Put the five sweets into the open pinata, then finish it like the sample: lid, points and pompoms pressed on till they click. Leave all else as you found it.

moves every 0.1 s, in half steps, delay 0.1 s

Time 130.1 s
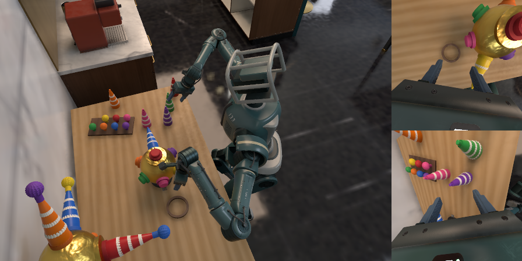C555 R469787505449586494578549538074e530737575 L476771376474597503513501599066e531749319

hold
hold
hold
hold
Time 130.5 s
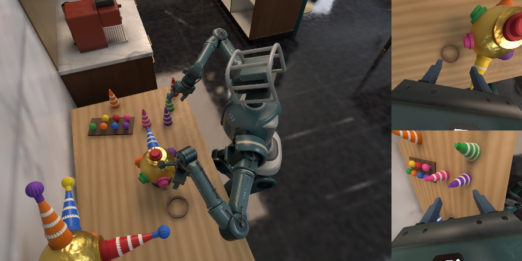C555 R469787505449586495579549538074e531737576 L475771376474597503513500599066e530749319

hold
R500506494506500500500
R499512486516502498500
R499524475529502497500
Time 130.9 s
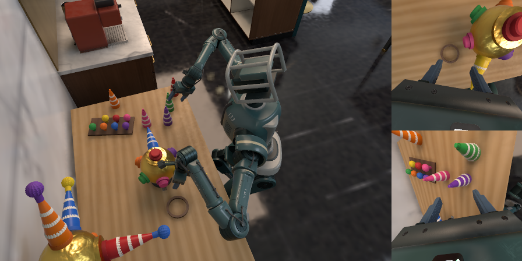C555 R469788504449586497579547539074e530737575 L475771376474597503513501599066e530749319

R498534467540504497500
R495542465546504497500
R491544467551504497500
R488548470551504499500
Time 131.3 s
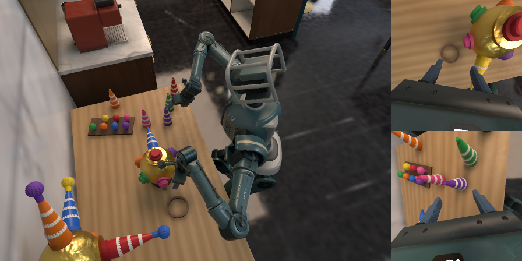C555 R468795498451584524581533549074e512732560 L475771376474597503513501599066e530749319

R487550473549504500500e420504372
R485552478549504500500
R485550482549506498500
R484548487545504500500e462524386
